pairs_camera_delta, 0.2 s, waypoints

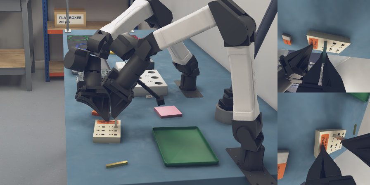R -99 80 1315, 6 95 -30, 37 -30 -88, 0. L -71 66 1265, -62 74 26, 3 35 -94, 7. Camera 578, 4 -93 -36

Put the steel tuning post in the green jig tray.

R: position x=+0 y=-1 z=+1 rotation rx=+0.7 ry=+0.4 rz=+0.3 grip=+1 | L: position x=+1 y=-13 z=-5 rotation rx=+0.0 ry=+0.1 rz=+0.1 grip=-7
